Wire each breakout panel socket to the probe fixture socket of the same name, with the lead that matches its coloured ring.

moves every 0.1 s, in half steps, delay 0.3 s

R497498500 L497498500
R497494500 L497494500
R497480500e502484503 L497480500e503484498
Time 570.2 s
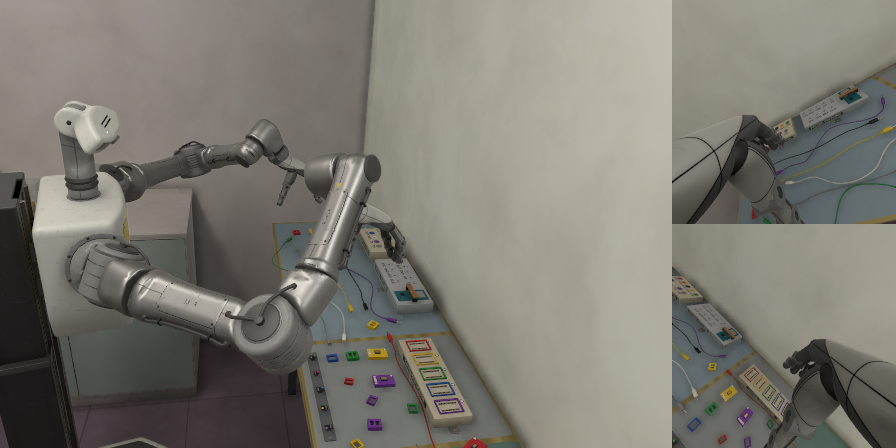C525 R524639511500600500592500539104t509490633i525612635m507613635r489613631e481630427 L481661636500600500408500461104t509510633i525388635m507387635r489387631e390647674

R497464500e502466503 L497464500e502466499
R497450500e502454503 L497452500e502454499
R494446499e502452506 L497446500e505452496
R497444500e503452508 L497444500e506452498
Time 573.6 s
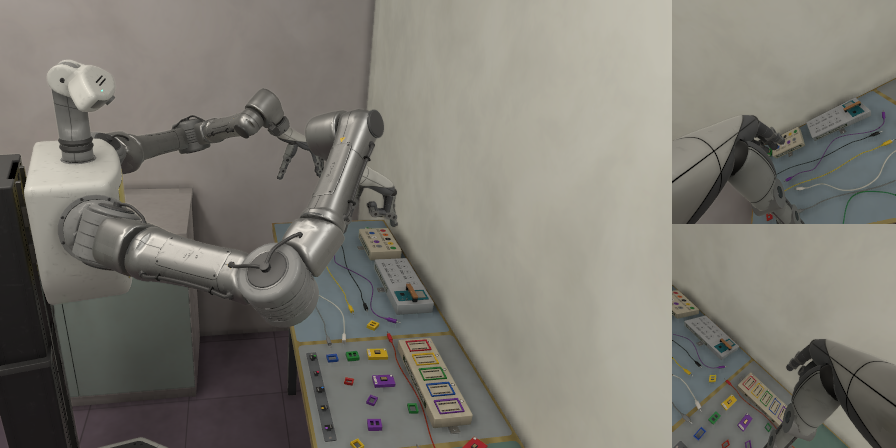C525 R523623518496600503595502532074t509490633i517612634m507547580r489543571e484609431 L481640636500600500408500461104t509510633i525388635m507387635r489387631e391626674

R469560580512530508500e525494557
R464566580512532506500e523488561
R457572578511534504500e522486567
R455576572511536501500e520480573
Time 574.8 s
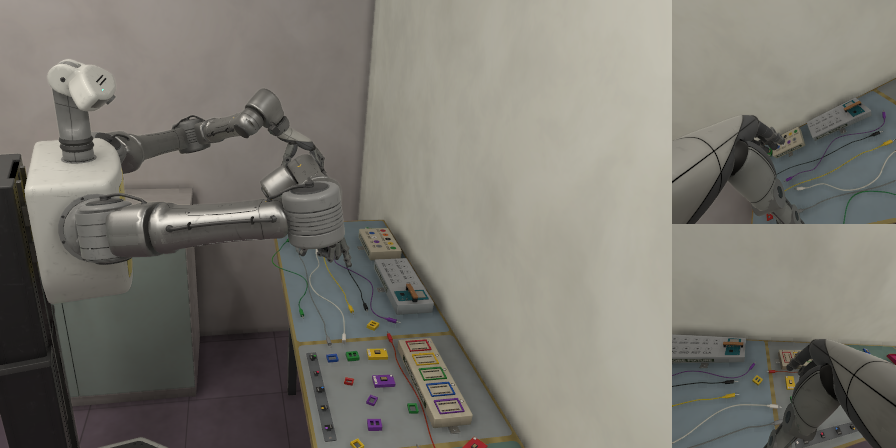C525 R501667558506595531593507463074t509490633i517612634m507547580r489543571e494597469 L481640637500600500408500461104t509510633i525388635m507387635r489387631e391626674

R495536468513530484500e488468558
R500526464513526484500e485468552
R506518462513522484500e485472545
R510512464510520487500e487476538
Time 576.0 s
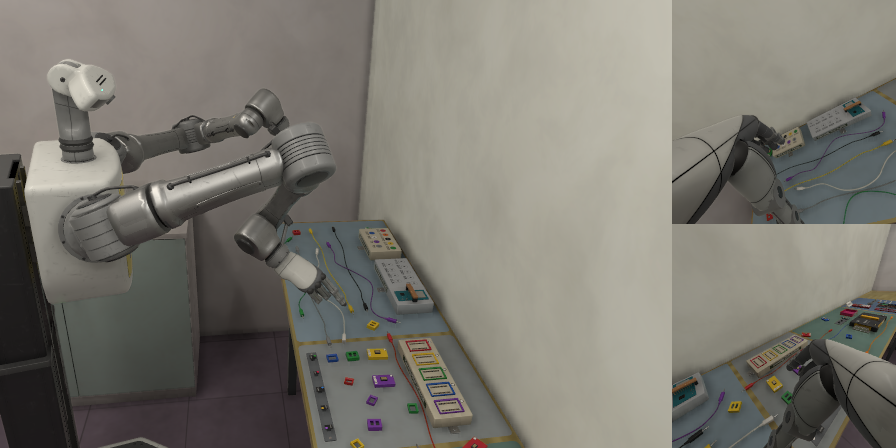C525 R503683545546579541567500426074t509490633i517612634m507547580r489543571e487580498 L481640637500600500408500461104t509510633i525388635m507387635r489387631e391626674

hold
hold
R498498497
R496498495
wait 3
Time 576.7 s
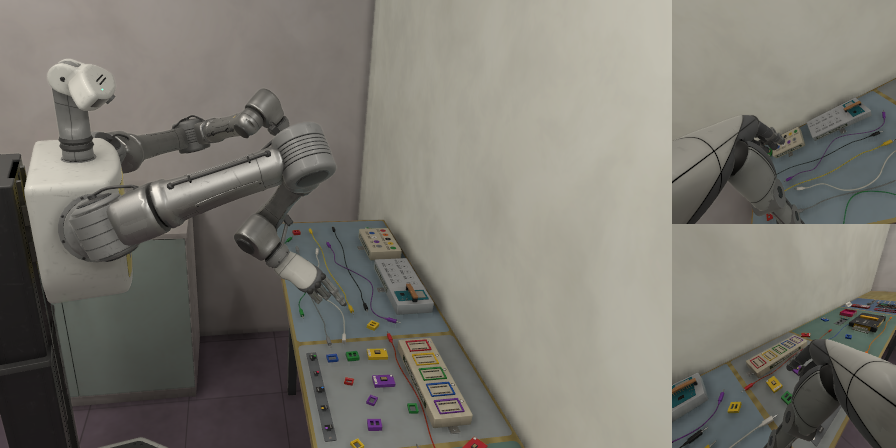C525 R503683545546579541567500426074t509490633i517612634m507547580r489543571e487580498 L481640637500600500408500461104t509510633i525388635m507387635r489387631e390626674

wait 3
B501502502
B504509506
B507519513
B511530520
B514539526
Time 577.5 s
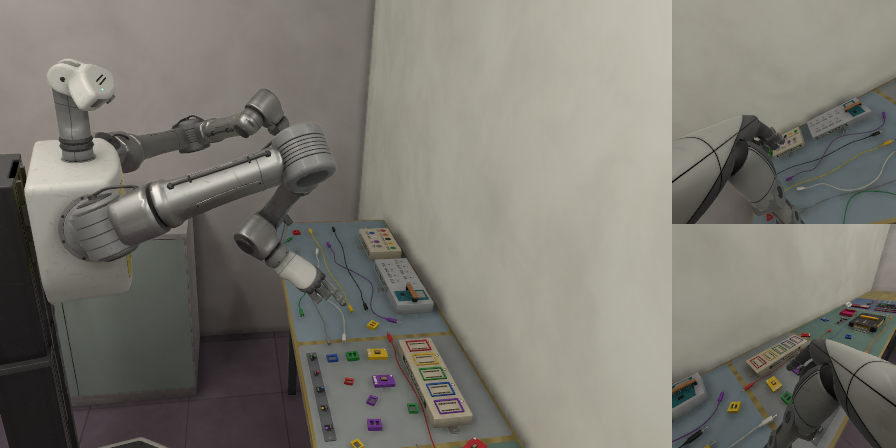C525 R503683545546579541567500426074t509490633i517612634m507547580r489543571e488580498 L480640637500600500408500461104t509510633i525388635m507387635r489387631e390626675

B517547531
B519553536
B521558539
B522561541
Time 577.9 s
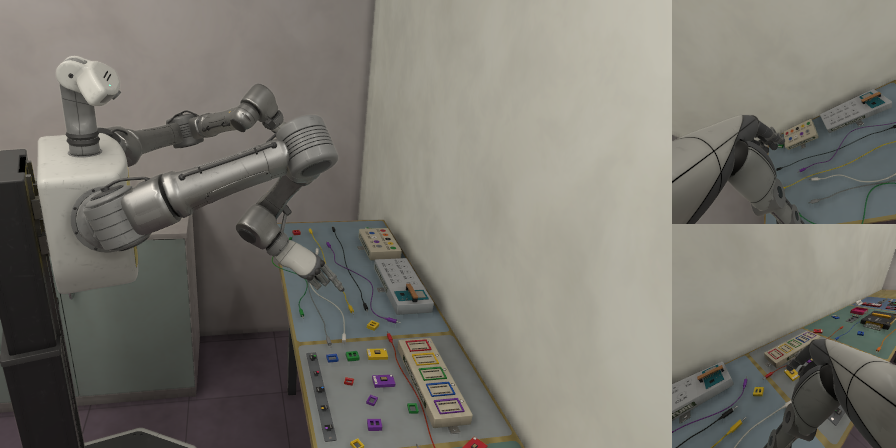C525 R501683566543579544571500430074t509490633i517612634m507547580r489543571e488580519 L473640656500600500410500456104t509510633i525388635m507387635r489387631e381626689

B522563543
B521562543
B521560541
B520556538
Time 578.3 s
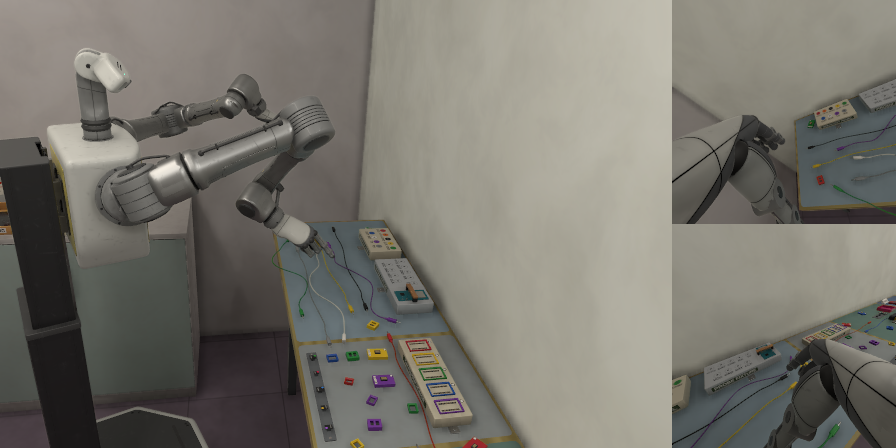C525 R493683609538579548579500438074t509490633i517612634m507547580r489543571e486580560 L455640696500600500416500446104t509510633i525388635m507387635r489387631e359626717

B518551534
B516543529
R502498493 B513535524
B509526518
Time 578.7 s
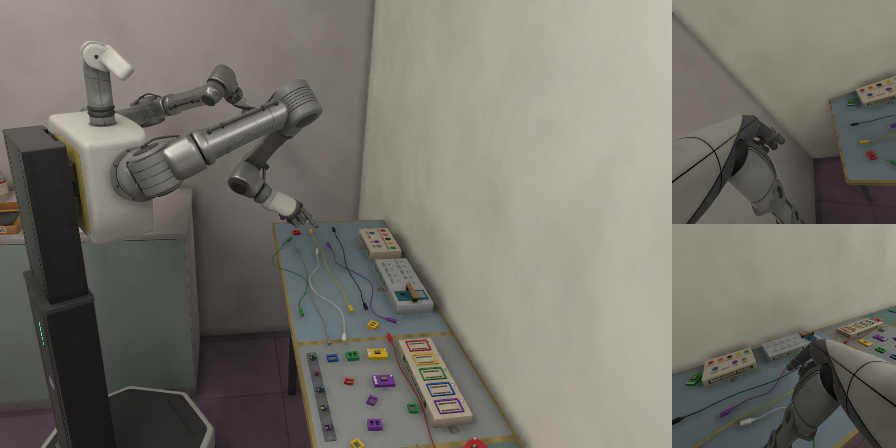C525 R476683658531579553586500450074t509490633i517612634m507547580r489543571e475580613 L426640739500600500424500434104t509510633i525388635m507387635r489387631e327626749

B506516511
hold
hold
hold
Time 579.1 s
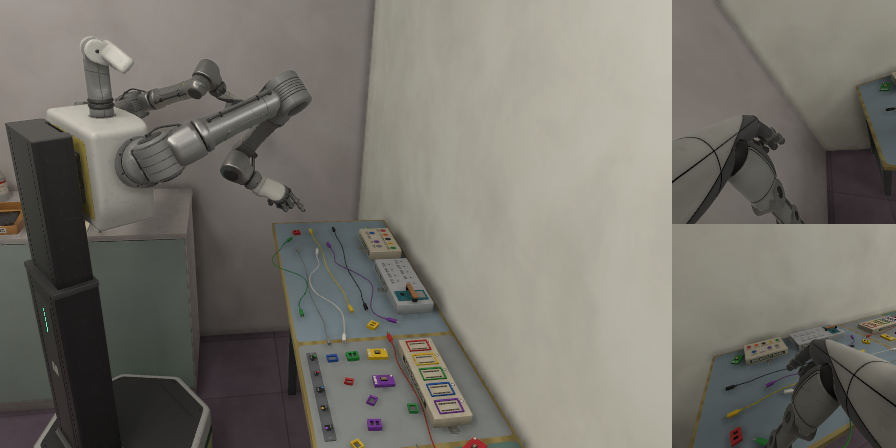C525 R467683679528579555589500455074t509490633i517612634m507547580r489543571e470580629 L412640757500600500429500430104t509510633i525388635m507387635r489387631e315626758

hold
hold
hold
hold
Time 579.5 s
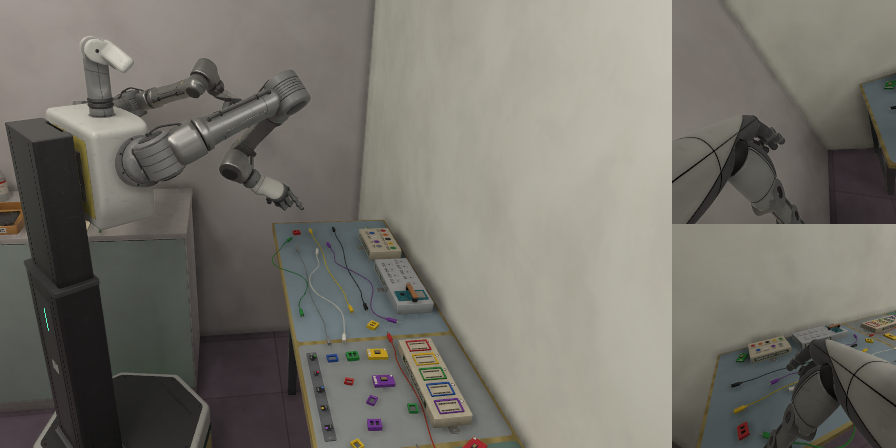C525 R466683681527579555590500456074t509490633i517612634m507547580r489543571e469580632 L411640758500600500429500429104t509510633i525388635m507387635r489387631e313626760

hold
hold
hold
hold
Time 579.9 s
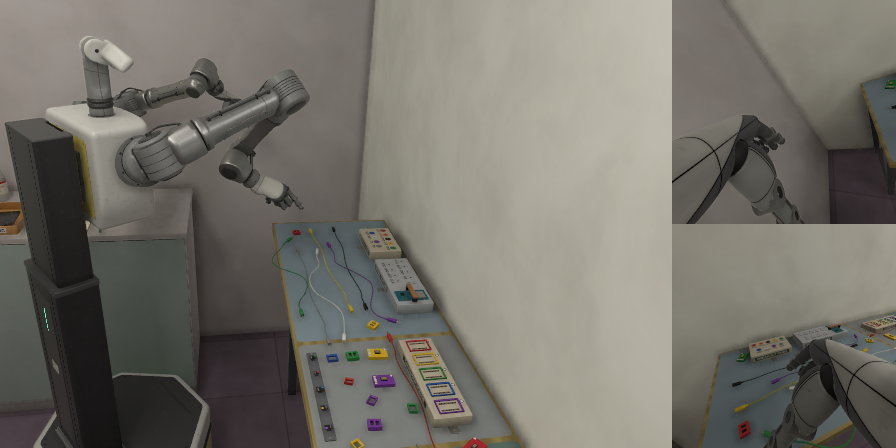C525 R466683682527579555590500456074t509490633i517612634m507547580r489543571e469580632 L411640759500600500429500429104t509510633i525388635m507387635r489387631e313626760

hold
hold
hold
hold
hold
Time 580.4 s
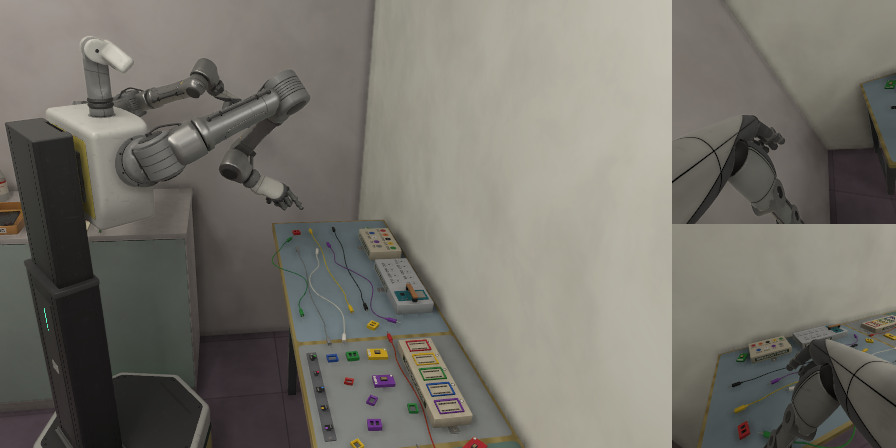C525 R466683681527579555590500456074t509490633i517612634m507547580r489543571e469580632 L411640759500600500429500429104t509510633i525388635m507387635r489387631e313626760

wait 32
R499528498t500503501i499496501
R499560498t501506501i499491501
R500582500t501509501i499489501
R500588500t501510500i500489500
R497584500t501509499i500490498
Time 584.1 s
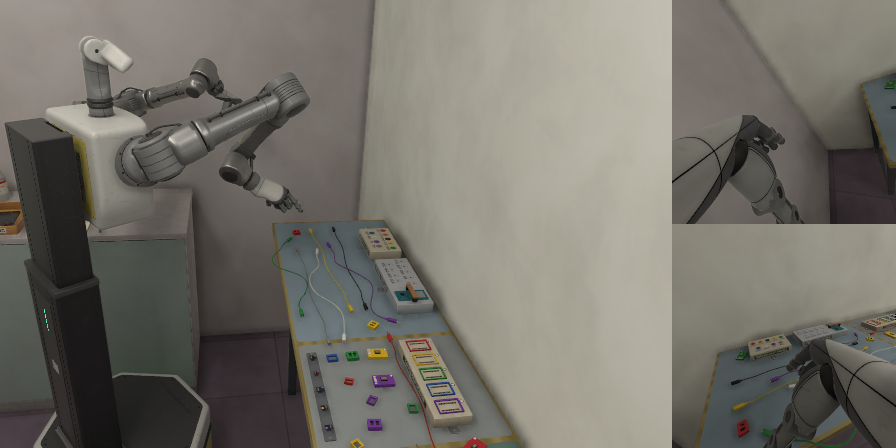C525 R466687681527579555590500456071t509491634i516609635m507547580r489543571e469582633 L411640758500600500429500429104t509510633i525388635m507387635r489387631e313626760

R497576500t501509498i500490495e494570525
R499564498500502500500t502509495i500491492e492556522
R499548498t502509492i500491490
R498526497t503509490i501491493
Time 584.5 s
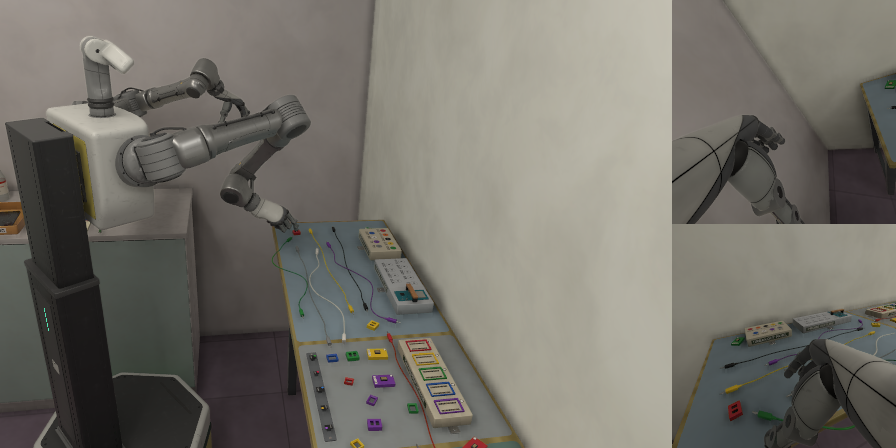C525 R466706682527579555590500456050t511504634i516593634m507547580r489543571e470599640 L411640759500600500429500429104t509510633i525388635m507387635r489387631e313626760

R499508496t502509493i501491497
Rt502510497i501490500
Rt501508499i501490500
Ri501495500
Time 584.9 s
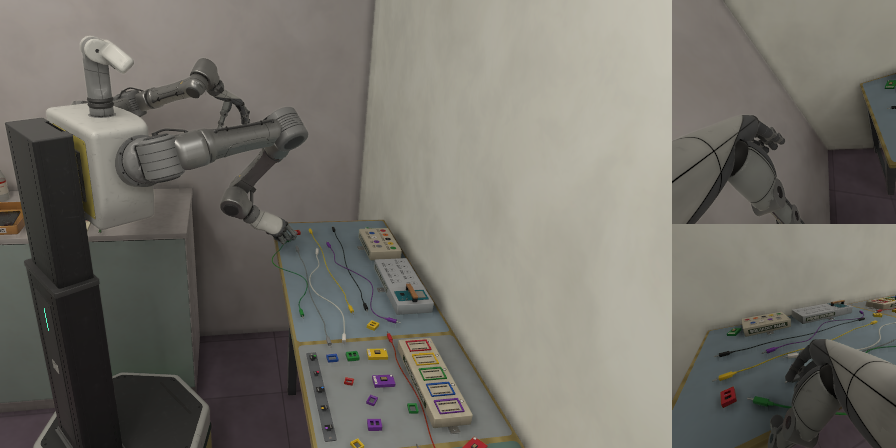C525 R465715682528579555589500455029t514518623i517579623m507547580r489543571e468608643 L411640759500600500429500429104t509510633i525388635m507387635r489387631e313626760

Rt501504500i501496500
Ri500498500
Rt501504500
Rt501505500
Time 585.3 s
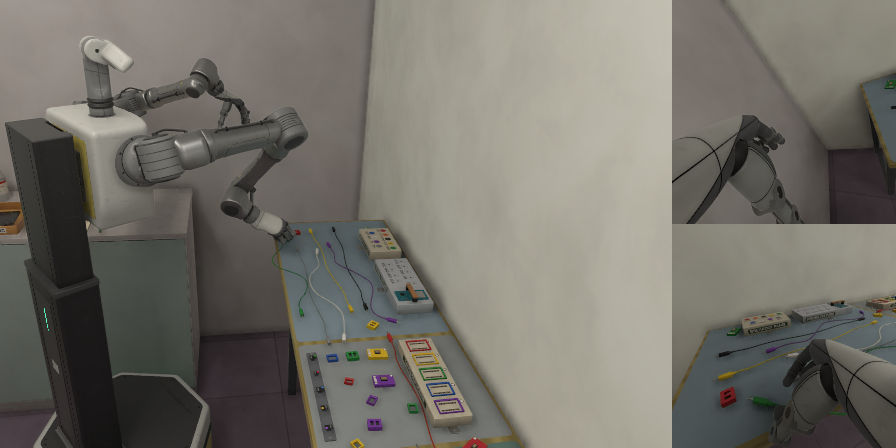C525 R466715682528579555589500455016t516526622i518571624m507547580r489543571e468608643 L411640759500600500429500429104t509510633i525388635m507387635r489387631e313626760

Rt500503499i500497499
R505504506t500501500i500499500
R512512521503500500500t500502499i500498499
R515520532t500508498i501493497m500500498r500500497
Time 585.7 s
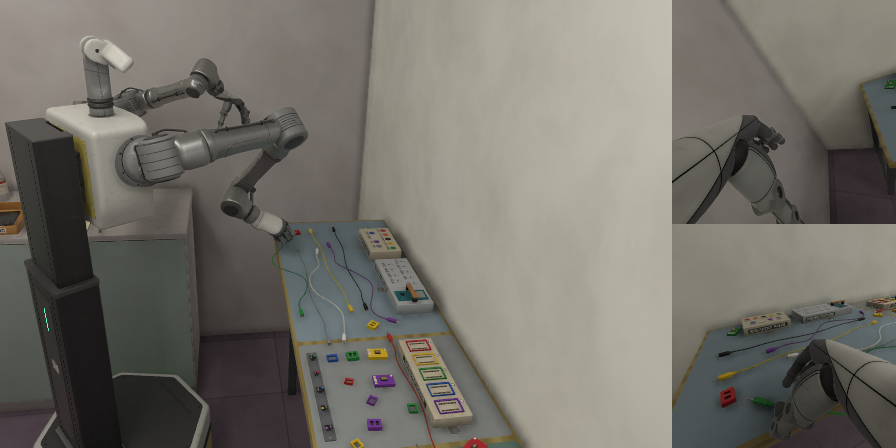C525 R466715682528579555589500455011t516531622i518569624m507547580r489543571e468608643 L411640759500600500429500429104t509510633i525388635m507387635r489387631e313626760

R515524532t500501500i500501500m500500501r500500499
R511522524m500500501r500500501
R507518515
R504514505
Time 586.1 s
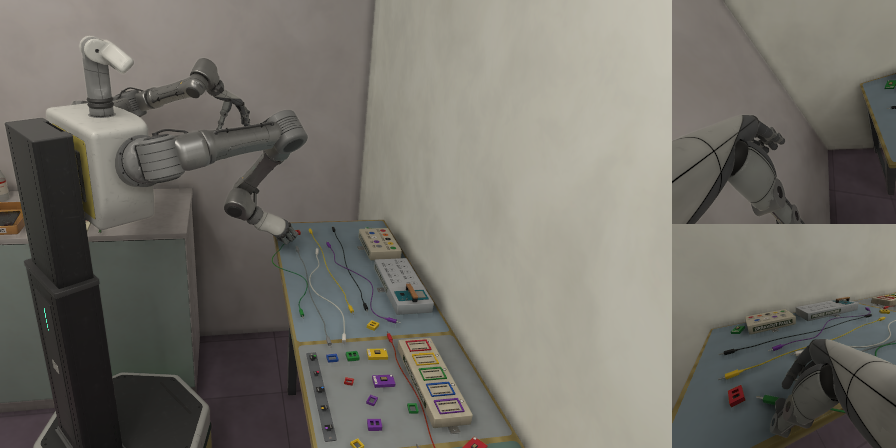C525 R469719689528579555589500455004t517536621i519565622m507547579r489544570e468612644 L411640759500600500429500429104t509510633i525388635m507387635r489387631e313626760

R500510500
R502506499
hold
Rt500502500i500498499m500500499r500500499
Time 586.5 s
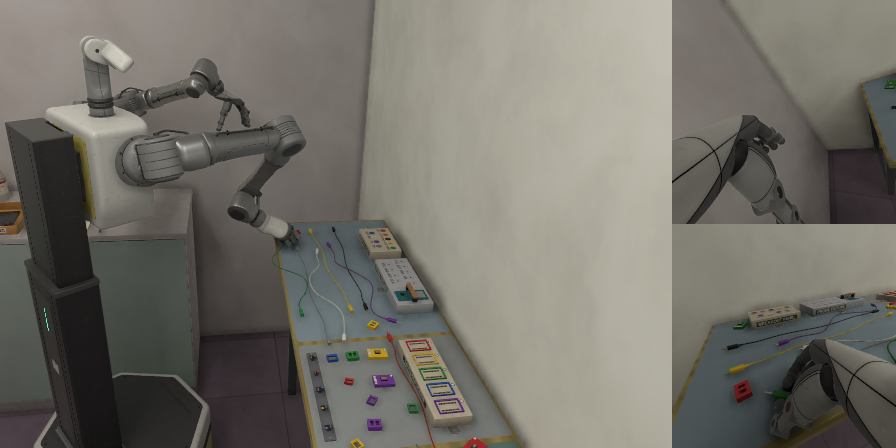C525 R470723691528579555589500455009t517533622i518569623m507547580r489544572e467614645 L411640759500600500429500429104t509510633i525388635m507387635r489387631e313626760

Rt500506499i501494498m500500497r500500497
Rt500510498i501490497m500500496
Rt501516495i502486494m500500496r500500497
R500500497t502520493i504482491m500500497r500500497
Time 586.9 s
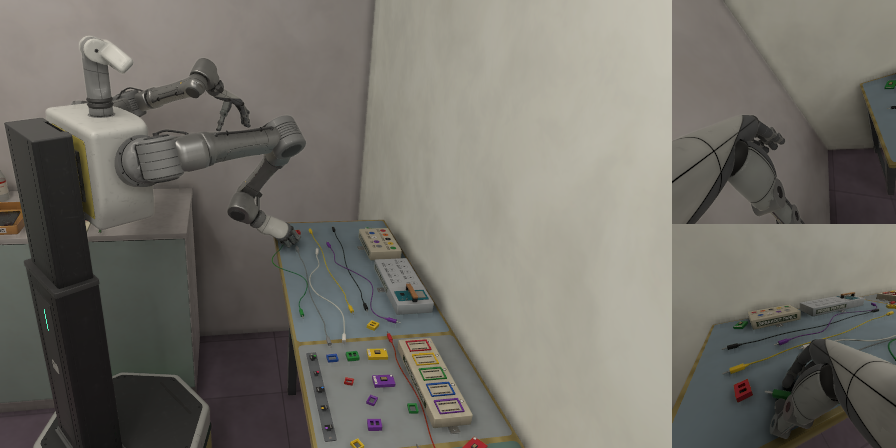C525 R469723691527578556589501455006t517534621i519567622m507547579r489544570e467615645 L411640759500600500429500429104t509510633i525388635m507387635r489387631e313626760

Rt501518493m500500497r500500497
Rt502519493i504482491m500500497r500500497
R500494497t502520492m500500497r500501497
R500488497t502520492i504481490m500500497r500501497
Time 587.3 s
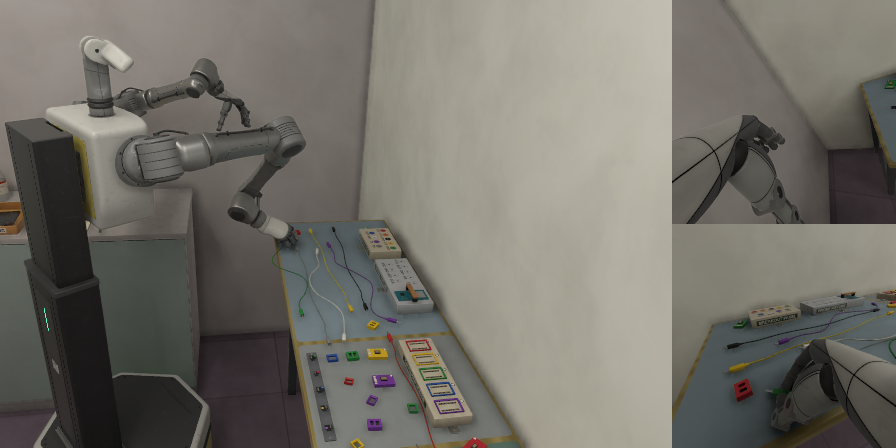C525 R470723691528579555589501455000t518540620i519561621m507547575r489544567e467615645 L411640759500600500429500429104t509510633i525388635m507387635r489387631e313626760

R500478497t501518492i503484491m500500497r500501497
R499470498t500512495i502489494m500500497r500501497
R498468497t500507497i500493496m500501498
R499468496t500507497r500501499
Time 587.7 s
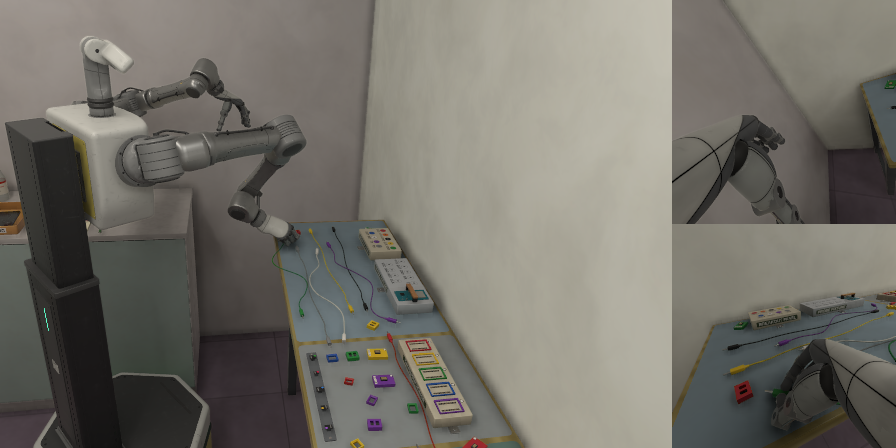C525 R470721691528578556589500455000t518541621i520561622m507547570r489545562e467613644 L411640759500600500429500429104t509510633i525388635m507387635r489387631e313626760

R502476499t500508497m500502499r500501499
Rt500508497i501493497
hold
R500498497t500509497i501492497
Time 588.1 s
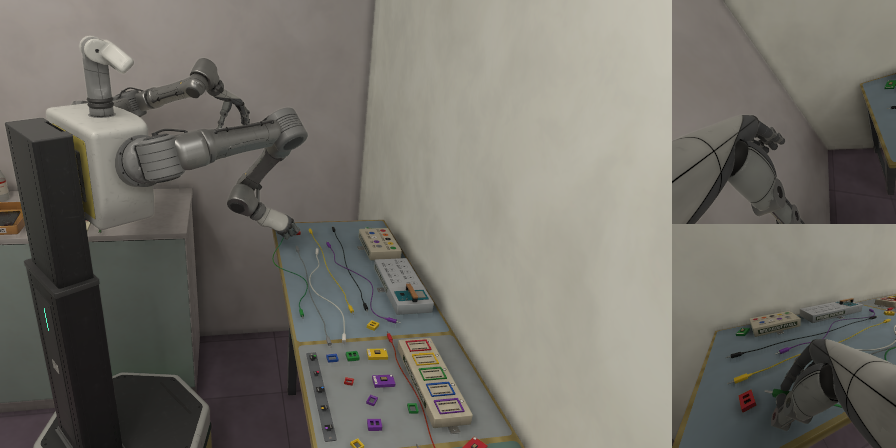C525 R470715691528578556589500455000t518540621i519561622m507548568r489546560e468609644 L411640759500600500429500429104t509510633i525388635m507387635r489387631e313626760

hold
R505478493496498498500
R514448492489494499500t501509497i502491496
R525424490480490498500t501509497
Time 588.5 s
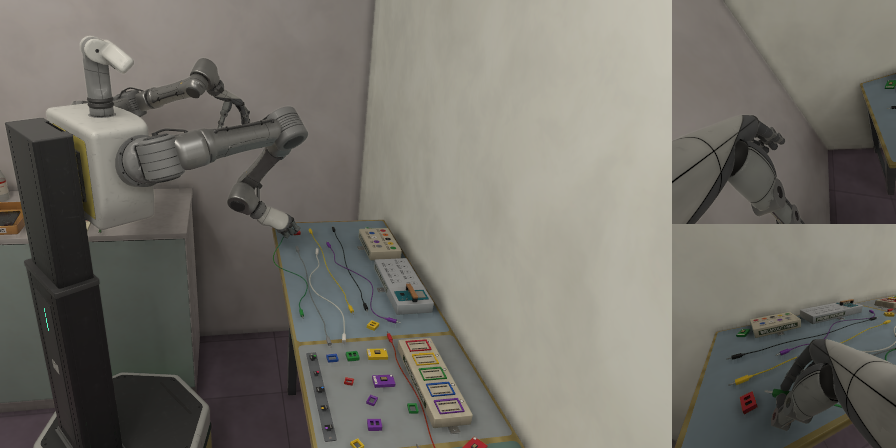C525 R470714691528579555589500455000t518540621i519561622m507549567r489546560e468608643 L411640759500600500429500429104t509510633i525388635m507387635r489387631e313626760

R534410488473486498500t501511496i502490495
R546410487466484496500t501511496e500402462
R556418486462482497500t501511496e496412463
R568432487459480497500t501513495i502488494
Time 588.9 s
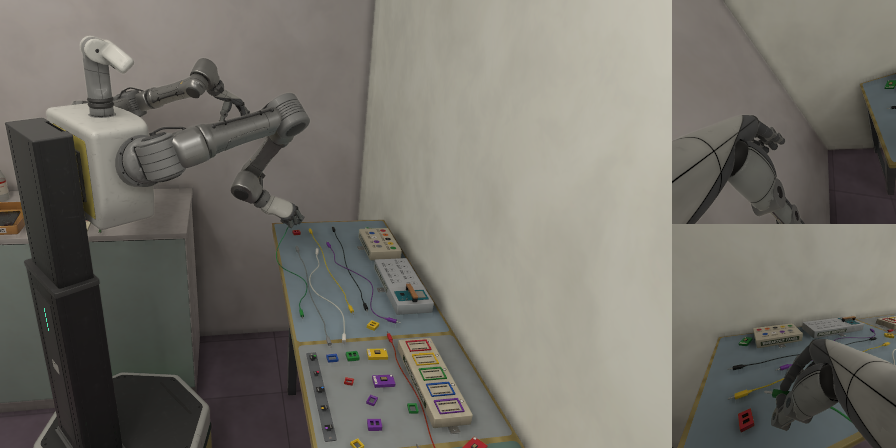C525 R474703690526584548592494460000t518540622i520561622m507549567r489546560e469598640 L411640759500600500429500429104t509510633i525388635m507387635r489387631e313626760

R576450486458478495500t501511496i502490495
R580466485455478495500t501511496e520492461
R581480487455480495500t501513495i502488494e525510464
R583492485458478495500t501515494i502486492e526526474
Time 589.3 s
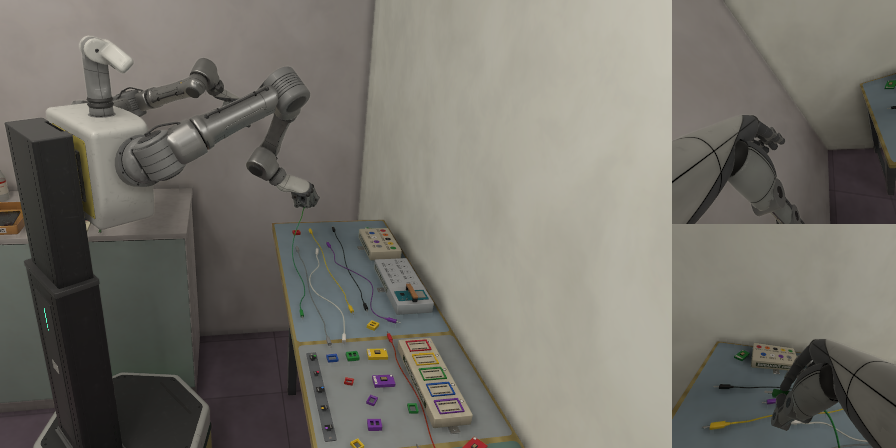C525 R487687686523594525596483478000t518540621i519561622m507549567r489546560e469578631 L411640759500600500429500429104t509510633i525388635m507387635r489387631e313626760

R580498485457478494500t502517493i503484491e518526488
R578500486455478495500t502520491i503482489e515530496
R577500488455476495500t502522490i504480488e516536498
R578502486457478494500t502522490
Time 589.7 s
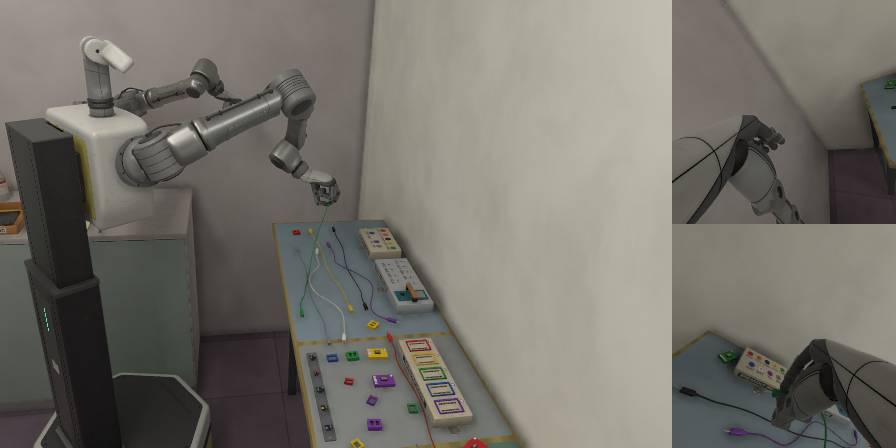C525 R507683682525597493597475503000t518540622i519561622m507549567r489546560e474579623 L411640758500600500429500429104t509510633i525388635m507387635r489387631e313626760

R581502487457478494500t502522490
R581504487458476495500t502521490e512546506
R584504484458476495500t502521490e514550502
R589508480459478494500t502521490
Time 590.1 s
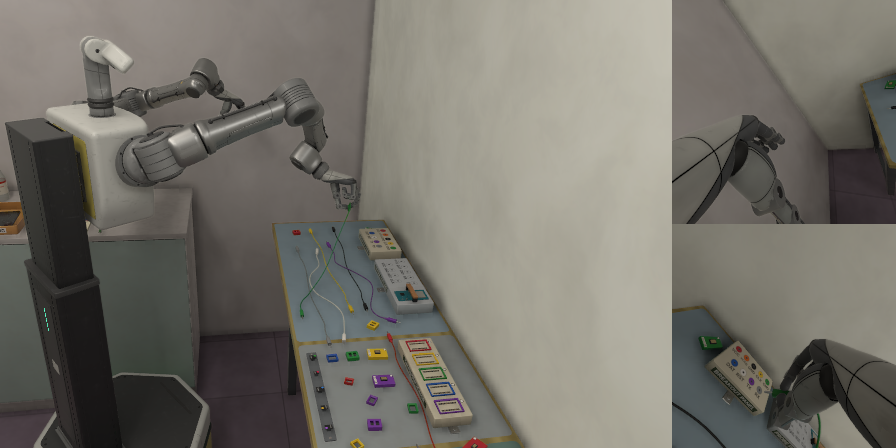C525 R525684678531588465594478527000t518541622i520561623m507549567r489546560e476585624 L411640758500600500429500429104t509510633i525388635m507387635r489387631e313626760

R590510482461480493500t502521490e508560514
R589526483464480493500t502521490e512578511
R588548482468482495500t502521490
R567566485475486497500t502521490
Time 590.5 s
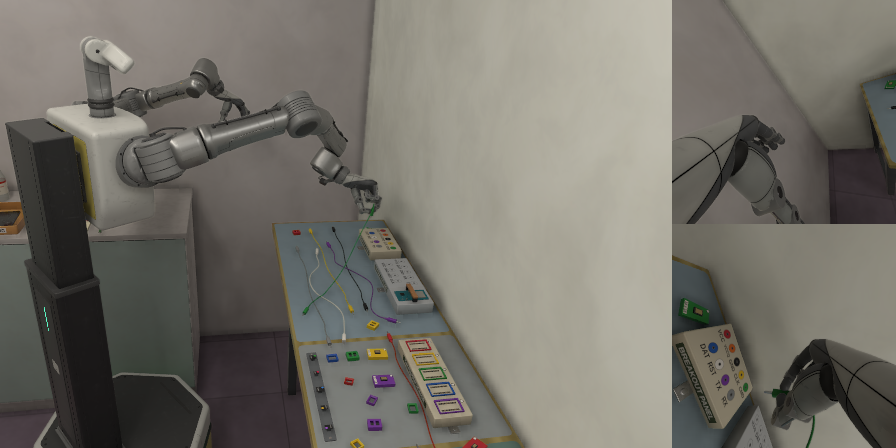C525 R543684674540575447588485546000t518541622i520561623m507549567r489546560e478592624 L411640758500600500429500429104t509510633i525388635m507387635r489387631e313626760

R538576490485490497500t502521490
R515568496495492497500t502521490
R502548499t502521490
R496530498t502521490
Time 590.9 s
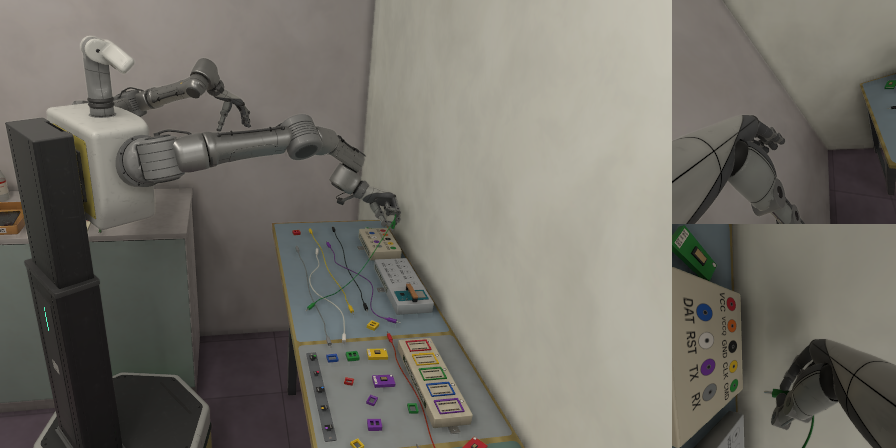C525 R560695671547561436582496557000t518541622i520561623m507549567r489546560e479609627 L411640758500600500429500429104t509510633i525388635m507387635r489387631e313626760

R496520498t502516493i502484491
R497510500t501510496i501489495m500500499r500501500
R497504500t501509497i500491496
R496500498t501509497
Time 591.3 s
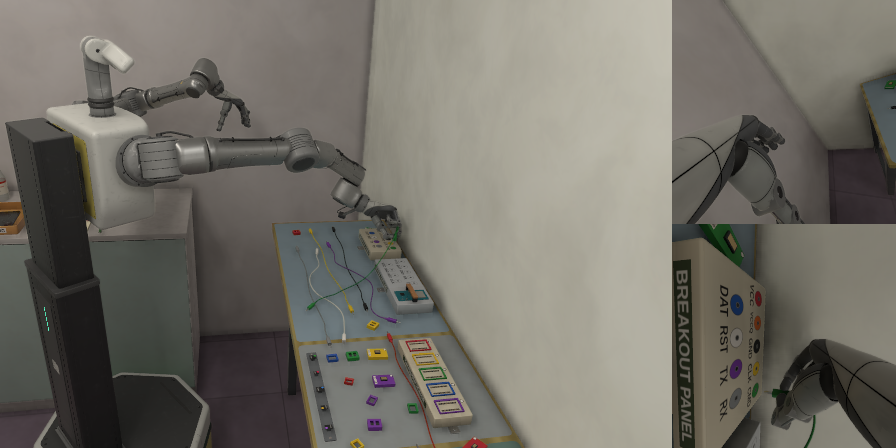C525 R561705670549560437581496559000t518541622i520561623m507549567r489546560e478619630 L411640758500600500429500429104t509510633i525388635m507387635r489387631e313626760

Rm500500501
hold
hold
hold
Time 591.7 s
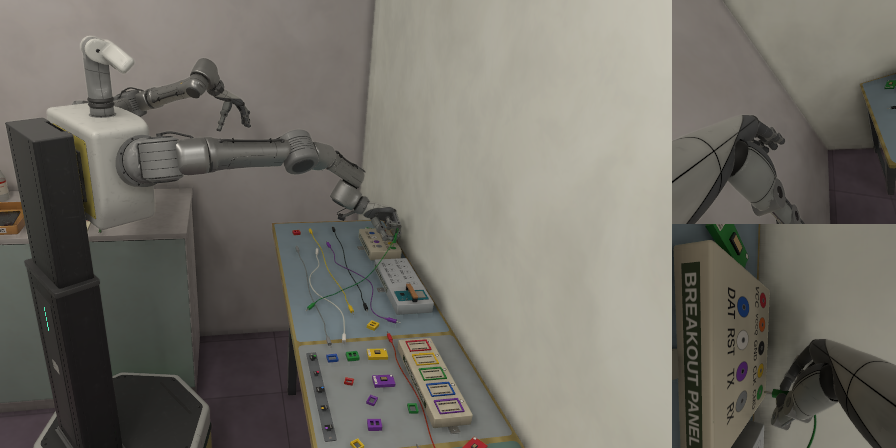C525 R561706671549560437581495559000t518540622i520561623m507549566r489547560e477621630 L411640758500600500429500429104t509510633i525388635m507387635r489387631e313626760

hold
R496496498
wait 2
R499498496
R499504496
R501508494
R499508496
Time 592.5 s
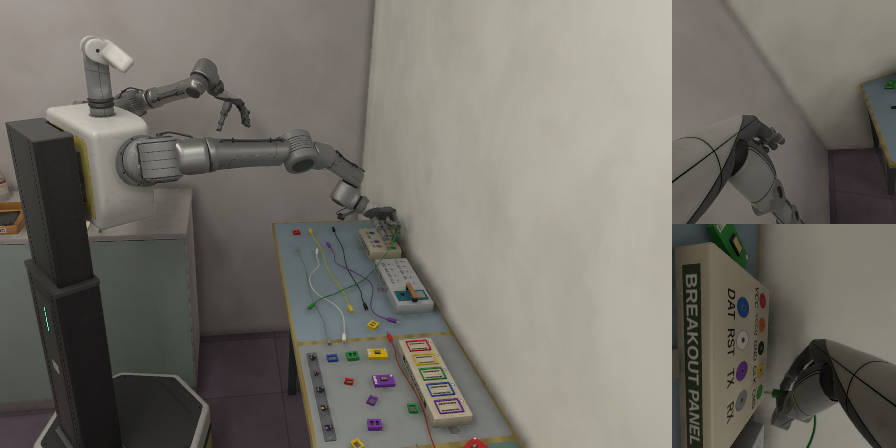C525 R561706671549560437581495559000t518540622i520561623m507549567r489547560e478620630 L411640758500600500429500429104t509510633i525388635m507387635r489387631e313626760

R498508497
R498506497
R498504497
hold
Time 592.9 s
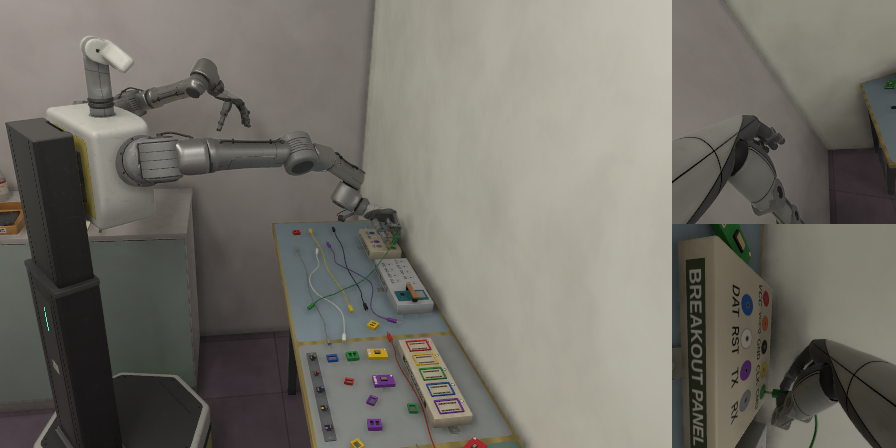C525 R561708670549560437581495559000t518540622i520561623m507549567r489547560e477622630 L411640758500600500429500429104t509510633i525388635m507387635r489387631e313626760

Rt502511496i501489494r500499501
Rt502514494i502486492
Rt503516493i503484491
R500502497t503520491i504482489
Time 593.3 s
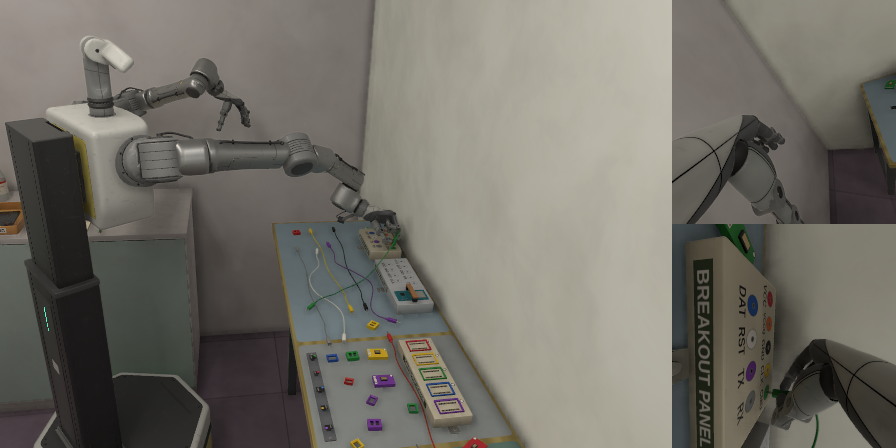C525 R561709670549560437581495559000t518540622i520561623m507549567r489547560e477623631 L411640758500600500429500429104t509510633i525388635m507387635r489387631e313626760

R500506497t503522490i504480487
R499510496500500497500t503522490
R501510494t503522490
R501510494502500499500t503522490
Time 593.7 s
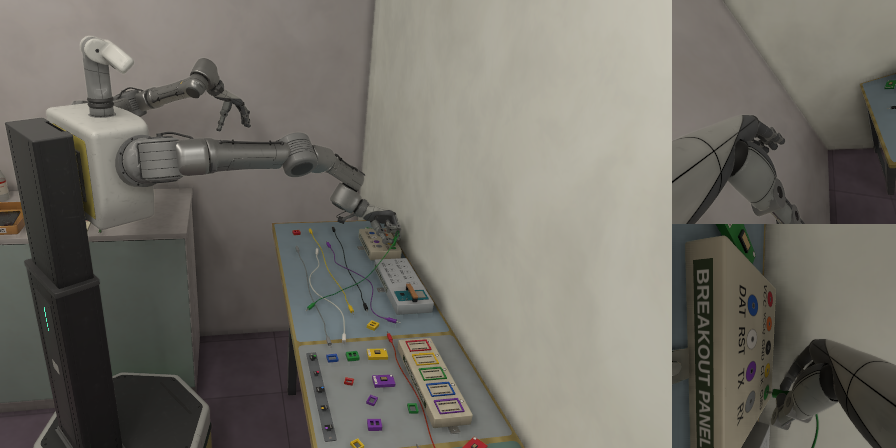C525 R561709670549560437581495559000t518540622i519561623m507549567r489546561e477624631 L411640758500600500429500429104t509510633i525388635m507387635r489387631e313626760

R501510494502500499500
hold
hold
R501512494502500499500
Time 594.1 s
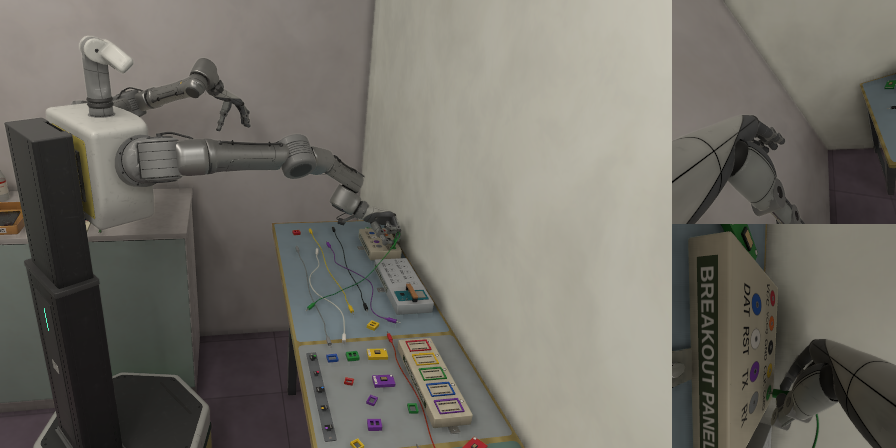C525 R561710670550560437581493559000t518540621i520561622m507549567r489546561e477625631 L410640758500600500429500429104t509510633i525388635m507387635r489387631e313626760

R501516492503500498500
R502522493
R501524494
R502520493
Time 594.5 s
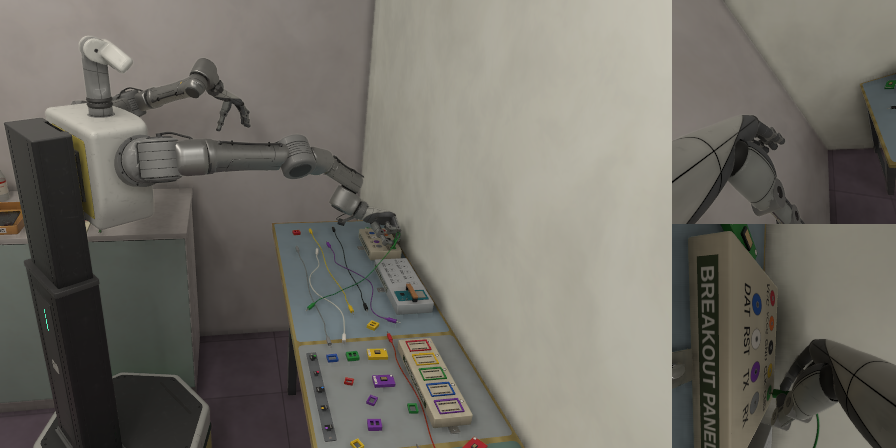C525 R561710670551560438581492558000t518540621i520561622m507549567r489546561e476625631 L410640758500600500429500429104t509510633i525388635m507387635r489387631e313626760

hold
hold
R502514493
R503516495
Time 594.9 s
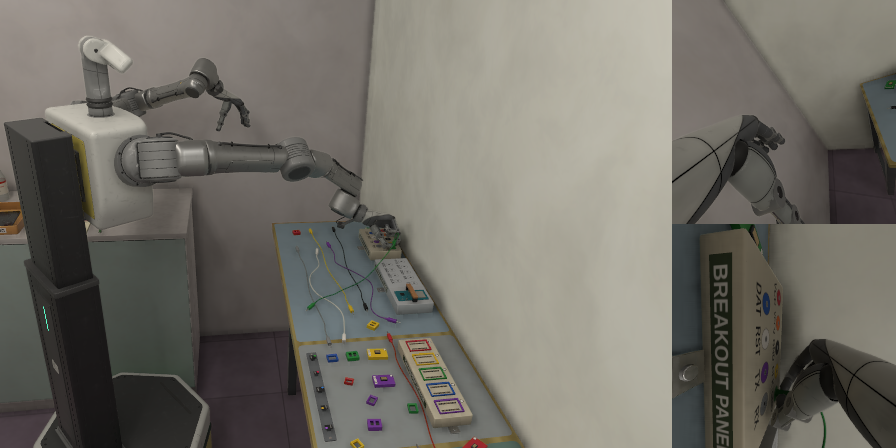C525 R561712670551560438581491558000t518540621i520560622m507549567r489546561e476627632 L410640759500600500429500429104t509510633i525388635m507387635r489387631e313626760

hold
R501514494t502523490i503481489
R500506497498500504500t502523490
R500498500495500507500t502522490
R498494501t502522490i503481489
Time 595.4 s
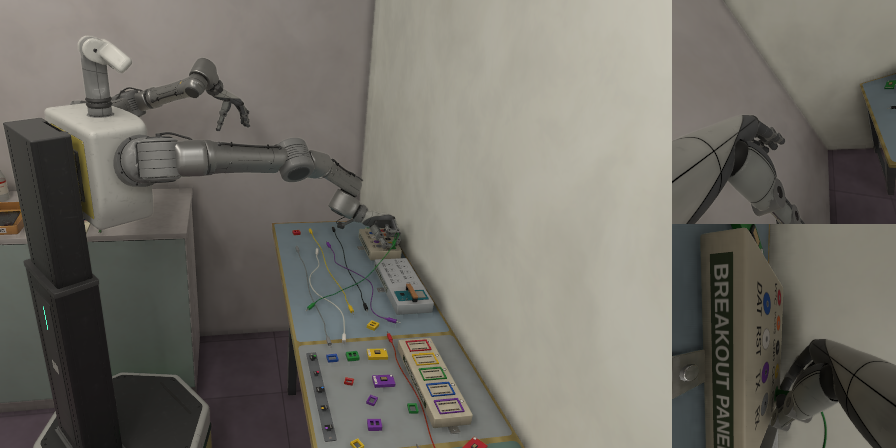C525 R561713670551560438581491558000t518540621i520560622m507549567r489546561e476628632 L410640758500600500429500429104t509510633i525388635m507387635r489387631e313626760

R497492500498500501500t503523490
Rt502523490
Rt503523489
R499492498500500500500t503523489
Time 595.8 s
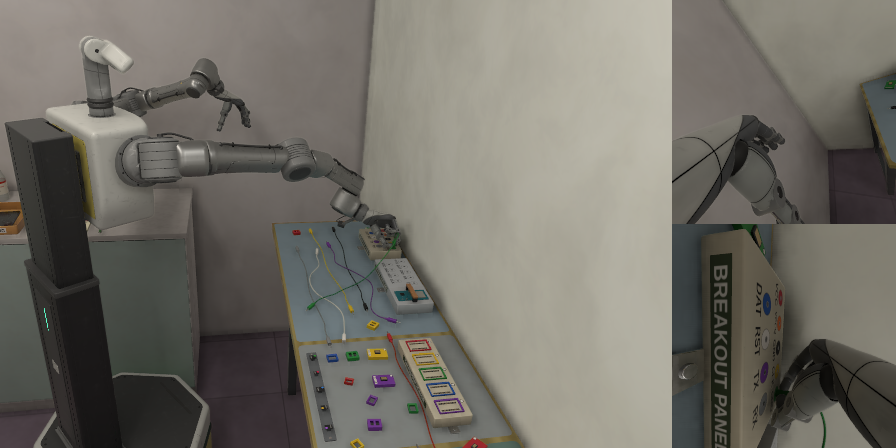C525 R561713670549560437581495559000t518539622i520560622m507549567r489546561e476627632 L411640758500600500429500429104t509510633i525388635m507387635r489387631e313626760

Rt502523489
Rt502523489
R499494498t502518492i503485491
R499496498t501506498i501495498
R499500498t500499500i499500500
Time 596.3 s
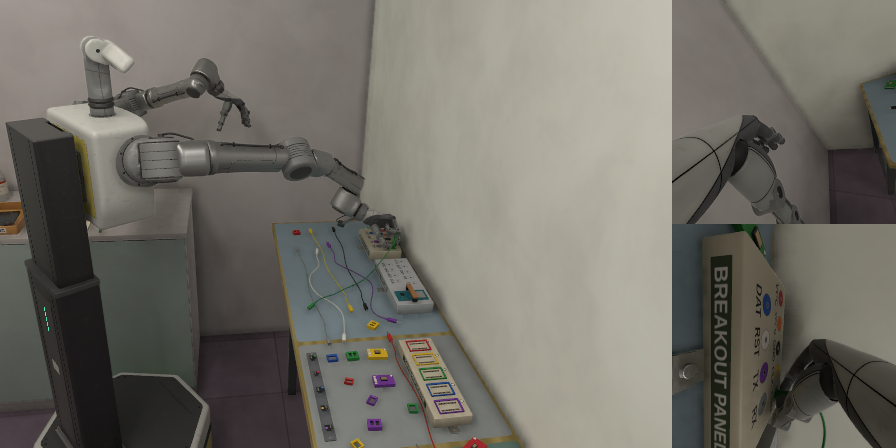C525 R561712670549560437581496559000t518540622i519560622m507549567r489546561e476626632 L411640758500600500429500429104t509510633i525388635m507387635r489387631e313626760

Ri500501500
R497494500i500501500
R486468511t500500499i500501500
R474440528503500500500t500498500i500503500
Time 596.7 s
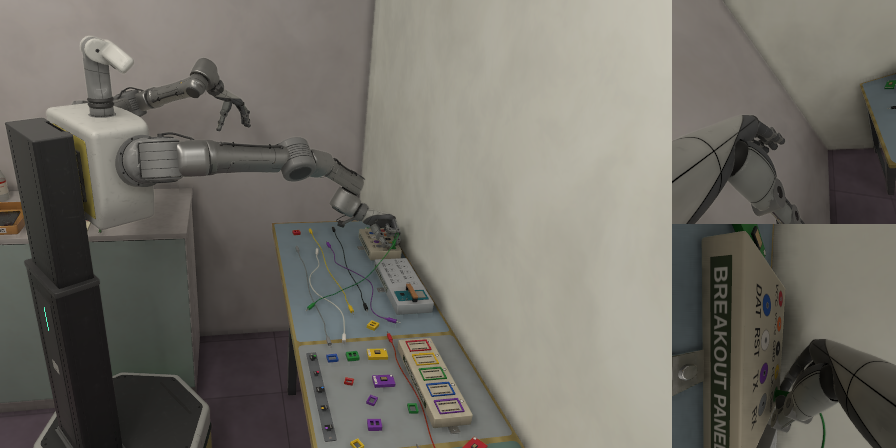C525 R561712670549560437581495559001t518538622i519561623m507549567r489546561e476627632 L411640758500600500429500429104t509510633i525388635m507387635r489387631e313626760

R464418541512502506500
R456410545523504513500m500499505r500498505
R448418534532508518500i499502501m500498508r500497507
R437436527540508522500t500498500i499503501m500498508r500498507
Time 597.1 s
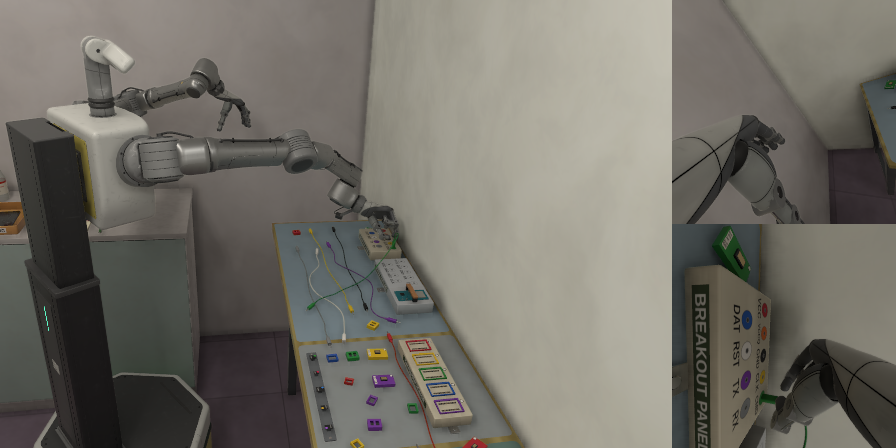C525 R558704675549561438581495559004t517536622i519563623m507549567r489546561e476621632 L411640758500600500429500429104t509510633i525388635m507387635r489387631e313626760

R427460520544510524500t500497500i499504501m500500506r500499505
R421482517546510525500m500499504r500500504
R420498515547510524500m500500502
R420504512547510524500m500500502
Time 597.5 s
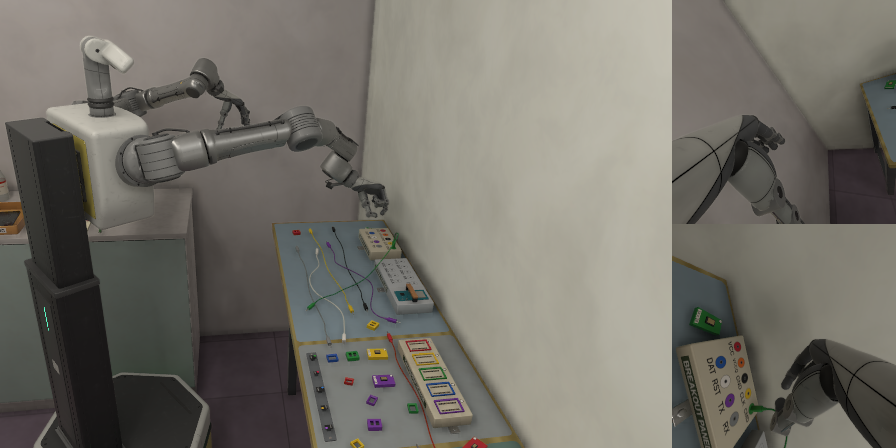C525 R545689684538581455584491553006t517535622i518567624m507547576r489543568e480602625 L411640758500600500429500429104t509510633i525388635m507387635r489387631e313626760

R422506511548508525500
R423508510548508525500
R423510510548510525500
R423512510547510527500
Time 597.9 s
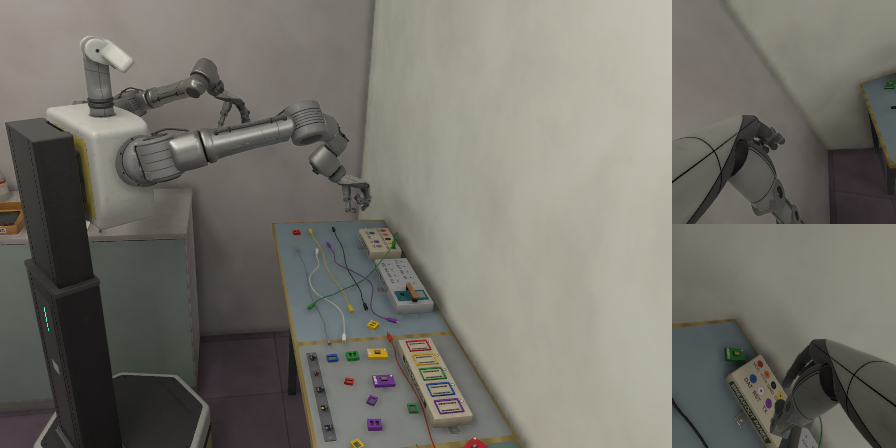C525 R528690689520597484589489544009t517533622i518569624m507547579r489543571e483595614 L411640758500600500429500429104t509510633i525388635m507387635r489387631e313626760

R422516511547508527500
R420526512547508524500
R423540515544508524500
R428554519541508523500
